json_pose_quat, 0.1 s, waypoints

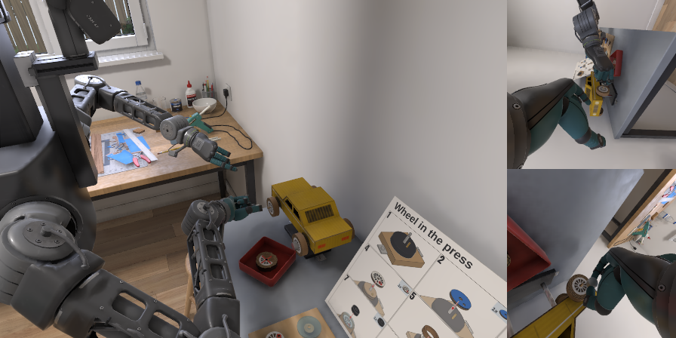R 510 10 96, 100 0 -7, -4 87 -50, 5, tips 18 32 107, 19 60 107, 6 45 63, -10 43 56. L 476 191 144, 76 -18 -62, 2 97 -25, 49, tips 15 -3 125, 15 -90 126, 6 -44 74, -10 -41 66. Camera 247 -713 692, 28 81 -52, 93 -35 -5
{"right": {"position": [0.510, 0.010, 0.096], "rotation": [0.658, -0.190, 0.708, -0.175], "gripper": 0.005, "thumb": [0.018, 0.032, 0.107], "index": [0.019, 0.060, 0.107], "middle": [0.006, 0.045, 0.063], "ring": [-0.010, 0.043, 0.056]}, "left": {"position": [0.476, 0.191, 0.144], "rotation": [0.419, -0.042, 0.899, -0.119], "gripper": 0.049, "thumb": [0.015, -0.003, 0.125], "index": [0.015, -0.090, 0.126], "middle": [0.006, -0.044, 0.074], "ring": [-0.010, -0.041, 0.066]}}

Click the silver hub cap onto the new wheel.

{"right": {"position": [0.509, 0.010, 0.096], "rotation": [0.658, -0.190, 0.708, -0.173], "gripper": 0.000, "thumb": [0.018, 0.037, 0.104], "index": [0.020, 0.053, 0.104], "ring": [-0.010, 0.042, 0.056]}, "left": {"position": [0.476, 0.191, 0.145], "rotation": [0.417, -0.045, 0.900, -0.122], "gripper": 0.050, "thumb": [0.015, -0.003, 0.124], "index": [0.014, -0.090, 0.126], "middle": [0.006, -0.044, 0.073]}}
